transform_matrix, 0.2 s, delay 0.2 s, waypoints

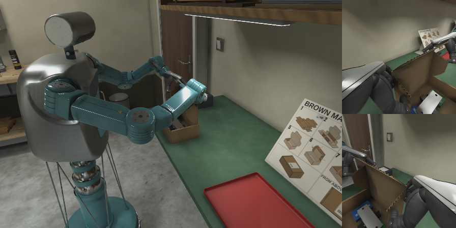R 579 -48 1020, -29 50 -82, 87 50 0, 31, tips 16 16 107, 16 78 107, 7 44 74. L 540 138 1020, -4 -57 -82, -100 8 0, 30, tips 16 -16 107, 16 -78 107, 6 -44 75. Base. Camera 341 -1019 1496, 12 88 -46, 99 -16 -5
right matrix: -0.405 0.868 -0.286 0.579 0.710 0.496 0.500 -0.048 0.576 0.000 -0.817 1.020; gripper: 0.031; thumb: 0.016 0.016 0.107; index: 0.016 0.078 0.107; middle: 0.007 0.044 0.074
left matrix: -0.065 -0.997 -0.044 0.540 -0.814 0.079 -0.575 0.138 0.577 -0.001 -0.817 1.020; gripper: 0.030; thumb: 0.016 -0.016 0.107; index: 0.016 -0.078 0.107; middle: 0.006 -0.044 0.075
base: 0.000 0.000 0.000

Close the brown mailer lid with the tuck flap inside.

right matrix: -0.361 0.907 -0.214 0.580 0.730 0.418 0.540 -0.046 0.580 0.039 -0.814 1.021; gripper: 0.026; thumb: 0.016 0.021 0.106; index: 0.016 0.073 0.107
left matrix: -0.029 -0.999 0.024 0.542 -0.812 0.009 -0.584 0.136 0.583 -0.036 -0.812 1.022; gripper: 0.026; thumb: 0.016 -0.020 0.106; index: 0.016 -0.073 0.107; middle: 0.006 -0.044 0.074
base: 0.000 0.000 -0.001
